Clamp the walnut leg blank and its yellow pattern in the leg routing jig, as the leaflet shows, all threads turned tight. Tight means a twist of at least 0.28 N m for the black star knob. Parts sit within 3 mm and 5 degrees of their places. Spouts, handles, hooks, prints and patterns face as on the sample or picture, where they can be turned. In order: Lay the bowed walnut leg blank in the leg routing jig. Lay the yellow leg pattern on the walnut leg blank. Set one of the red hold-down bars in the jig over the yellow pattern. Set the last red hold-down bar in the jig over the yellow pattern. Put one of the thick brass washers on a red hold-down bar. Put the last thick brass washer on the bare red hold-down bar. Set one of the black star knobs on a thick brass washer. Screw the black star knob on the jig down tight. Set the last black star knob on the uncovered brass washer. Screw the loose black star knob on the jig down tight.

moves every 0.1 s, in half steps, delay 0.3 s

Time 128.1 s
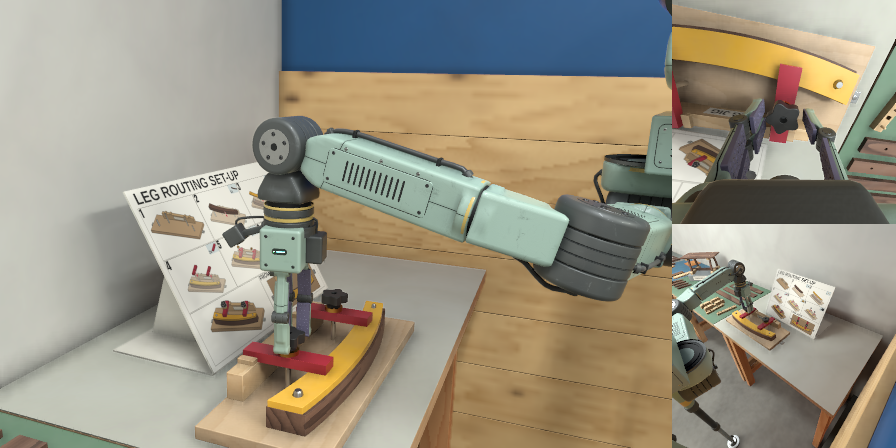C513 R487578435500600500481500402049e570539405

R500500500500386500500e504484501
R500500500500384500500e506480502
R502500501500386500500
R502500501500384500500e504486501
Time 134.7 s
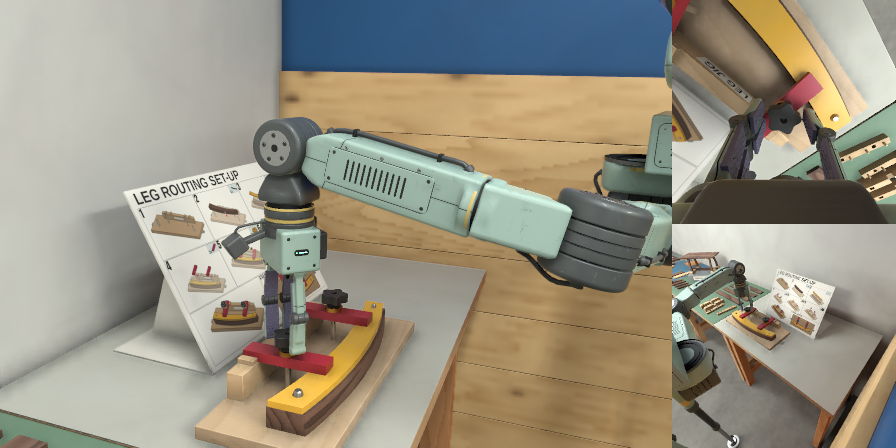C513 R487579435500600500553500415049e570537404

R500500500500386500500e502488501
R500500500500388500500
R500500500500388500500e501486502
R500500500500386500500
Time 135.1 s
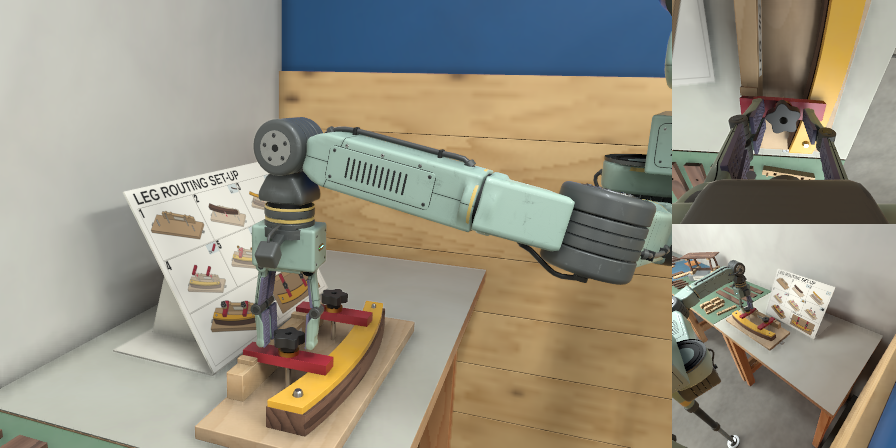C513 R488579435500600500598500483049e571535404

R500498500500386500500e501484502
R500500500500386500500
R500500500500386500500e501484502
R499500502500386500500
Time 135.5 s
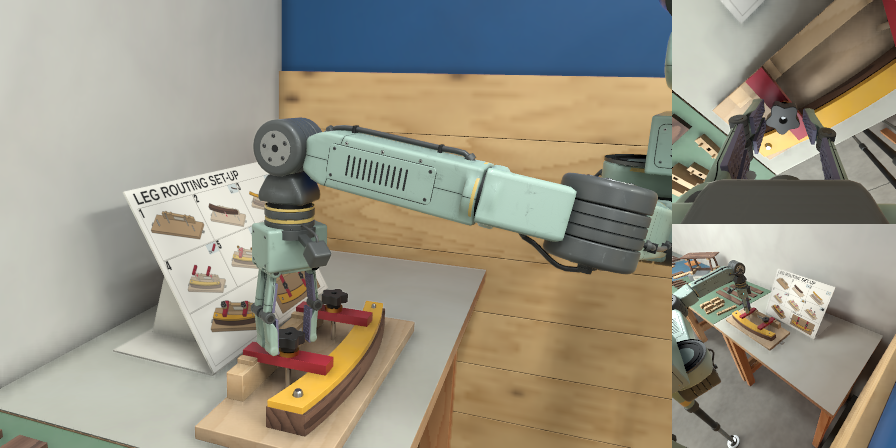C513 R488579435500600500579500561049e571532405

R498498499500384500500e503478505
R498500499500388500500
R500500500500386500500e503484503
R500500500500384500500e505482504
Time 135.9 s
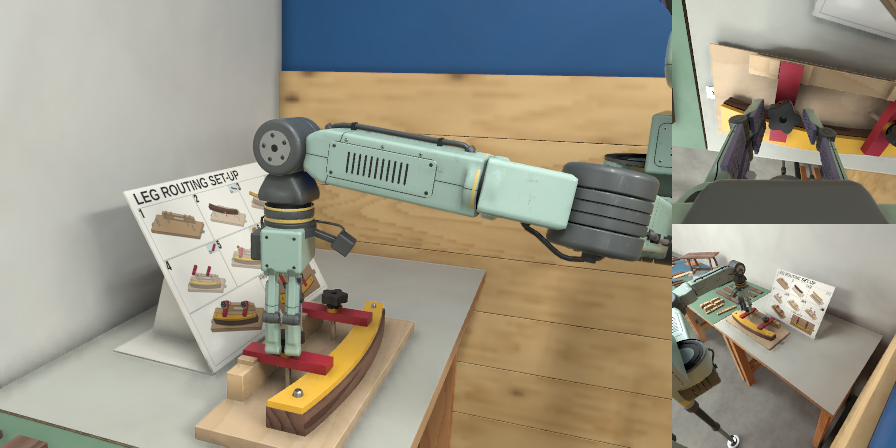C513 R487578436500600500507500600049e572529405

R501500498500386500500
R500500500500384500500e505476505
R500500500500388500500
R500500500500392500480
